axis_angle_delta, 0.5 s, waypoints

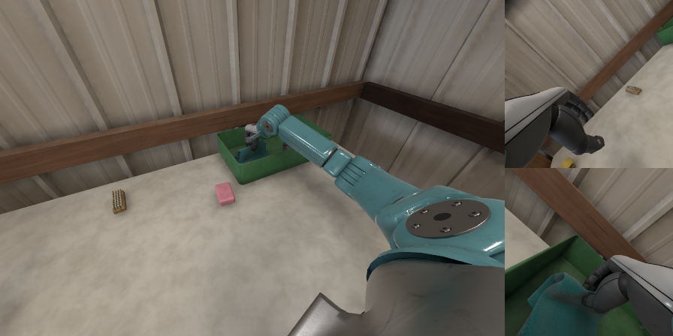R 639 -484 72, 16 -5 -99, 95 -28 16, 4, tips 9 40 123, 21 57 125, 5 62 126. L 563 240 193, 35 -12 -93, -87 32 -37, 39, tips 15 -20 124, 21 -74 125, 4 -74 125. Base. Head -42 40. Camera 158 -57 506, 57 -51 -64, -67 -74 0

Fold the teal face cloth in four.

right position: 3.5 -1.0 -2.4; rotation: -0.44 -0.90 0.03 1.3; gripper: 0.0; thumb: 0.8 1.6 -0.6; index: -0.1 -1.1 -0.5; middle: 0.0 -0.7 -0.3
left position: 0.0 0.0 0.0; gripper: 3.9; thumb: 0.0 0.0 0.0; index: 0.0 0.0 0.0; middle: 0.0 0.0 0.0
base: 0.0 0.0 0.0
